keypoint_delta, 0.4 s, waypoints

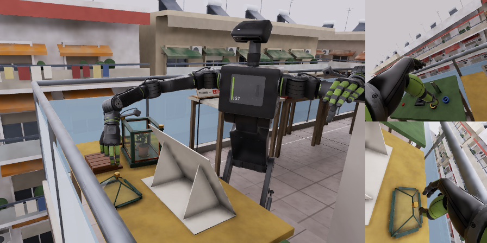R -251 453 941, 1 100 0, 15 -1 -99, 36, tips 15 21 124, 24 72 125, 6 72 125, -10 40 66, -21 40 59. L 419 168 705, -52 78 -34, 49 60 63, 96, tips 15 12 123, 21 -106 124, 4 -106 125, -13 -107 122, -28 -104 102. Base. Camera 609, 1 29 96, 100 -3 0

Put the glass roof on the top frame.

R501561501497500505498501496t500500500i500500500r500501499l500500500 L500500500i500500500m500500500 B500500500
